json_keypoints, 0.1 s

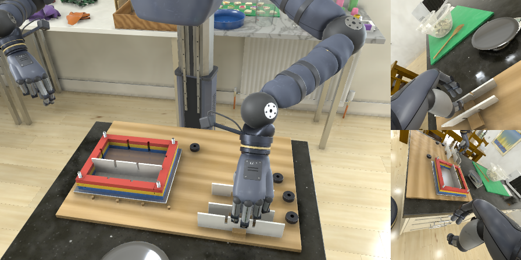R 441 -247 145, 0 1 -100, 42 91 1, 28, tips 14 25 124, 24 68 126, 7 68 125, -10 40 66, -22 39 59. L 577 379 78, 0 0 -100, -98 -21 0, 13, tips 15 -33 124, 24 -60 126, 6 -61 125, -10 -40 66, -21 -39 59. Base. Camera 994 454 635, -72 -30 -62, -37 93 -2
{"right": {"points": [440.9, -248.0, 265.2, 431.0, -268.9, 145.0, 451.2, -225.6, 145.3], "thumb": [14.5, 25.2, 124.3], "index": [23.6, 68.1, 125.6], "middle": [6.5, 67.9, 125.0], "ring": [-10.0, 40.0, 65.5], "little": [-21.7, 38.8, 59.1]}, "left": {"points": [576.3, 379.3, 198.5, 560.6, 375.4, 78.4, 592.7, 382.4, 78.5], "thumb": [14.9, -32.9, 124.2], "index": [23.9, -60.5, 125.7], "middle": [6.2, -61.0, 125.3], "ring": [-9.6, -40.1, 66.3], "little": [-21.2, -39.3, 59.4]}, "base": [0.0, 0.0, 0.000]}

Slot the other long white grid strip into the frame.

{"right": {"points": [440.9, -248.1, 265.1, 431.0, -269.1, 145.0, 451.2, -225.7, 145.2], "thumb": [14.6, 24.5, 124.3], "index": [23.6, 68.2, 125.6], "middle": [6.5, 68.0, 124.9], "ring": [-10.0, 40.2, 65.6], "little": [-21.4, 38.8, 59.2]}, "left": {"points": [575.2, 379.9, 185.3, 559.4, 376.0, 65.3, 591.5, 382.9, 65.4], "thumb": [14.9, -32.4, 124.3], "index": [23.9, -60.6, 125.7], "ring": [-9.6, -40.1, 66.4], "little": [-21.0, -39.4, 59.4]}}
